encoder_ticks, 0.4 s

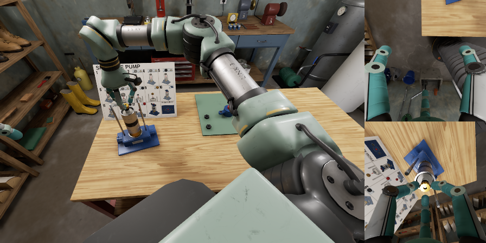R joints 102 20 -100 73 -111 105 103, 588 -111 254, 0 0 -100, -10 99 0, 30, tips 0 -23 147, 19 12 147, -20 11 147. L joints 119 44 -93 106 -109 125 -70, 438 216 395, 0 0 -100, 0 -100 0, 142, tips 0 82 147, 71 -41 147, -71 -41 147. Torso joints 426. Base. Head -35 48. Camera 92 -44 640, 55 -38 -74, -57 -82 0
3210,2275,905,2881,789,3245,3219,30,0,-23,147,19,12,147,-20,11,147,3407,2545,990,3253,810,3475,1251,142,0,82,147,71,-41,147,-71,-41,147,426,0,0,2048,1653,2593

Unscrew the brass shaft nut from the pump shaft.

3176,2277,960,2882,720,3292,3867,30,0,-24,146,20,11,146,-21,12,147,3407,2545,990,3253,810,3475,1251,142,0,82,147,71,-41,147,-71,-41,147,426,0,0,2048,1653,2593
